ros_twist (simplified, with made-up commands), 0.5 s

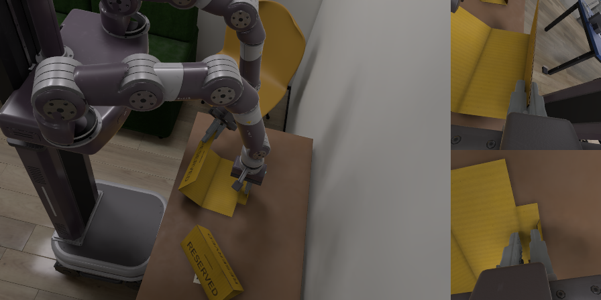R 489 -39 27, 0 0 -100, 99 -13 0, 15. L 347 57 99, -40 -80 -45, -84 11 53, 5. Base. Camera 410 -709 1083, 0 60 -80, 98 17 13

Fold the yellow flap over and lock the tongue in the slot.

right_twist: {linear: {x: 0.079, y: -0.011, z: 0.025}, angular: {x: -0.03, y: -0.16, z: 0.00}}
right_gripper: {position: 0.015}
left_twist: {linear: {x: -0.008, y: 0.001, z: -0.016}, angular: {x: 0.00, y: 0.00, z: 0.00}}
left_gripper: {position: 0.000}
cmd_vel: {linear: {x: 0.000, y: 0.000}, angular: {z: 0.000}}
